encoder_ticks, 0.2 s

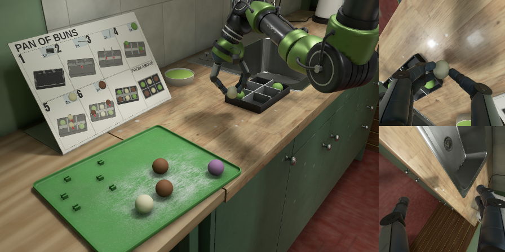R joints 10 -5 113 0 -109 0, 508 -299 128, 63 -11 -77, 76 -13 64, 126, tips 0 -75 146, 12 74 147, -12 74 147. L joints -2 2 102 -31 -93 -113, 487 247 90, -6 -13 -99, 33 93 -14, 23, tips 0 21 145, 12 -20 146, -12 -19 146. Torso joints 818. Base. Camera -366 783 540, 78 -37 -50, -43 -90 -1
2167,1995,3335,2047,813,2042,126,0,-75,146,12,74,147,-12,74,147,2028,2074,3203,1701,991,768,23,0,21,145,12,-20,146,-12,-19,146,818,0,0,2048

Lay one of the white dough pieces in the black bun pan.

2168,1995,3335,2048,813,2042,126,0,-75,146,12,74,147,-12,74,147,1949,2154,3106,1696,971,841,8,0,13,143,12,-15,145,-12,-13,145,818,0,0,2048
